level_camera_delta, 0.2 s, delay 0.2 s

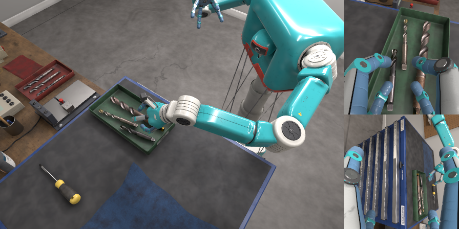R 150 562 887, 10 47 -88, -91 -31 -27, 126, tips 0 -73 123, 72 0 123, 0 72 123, -72 0 123. L -107 663 442, -69 65 32, -16 -57 80, 44, tips 0 28 123, 28 0 123, 0 -29 123, -29 0 123. Camera 773, 0 82 57, 100 0 0

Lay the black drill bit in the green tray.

R500500500500500500500 L562465515497491502501t500500500i501500501m500500500r500500500
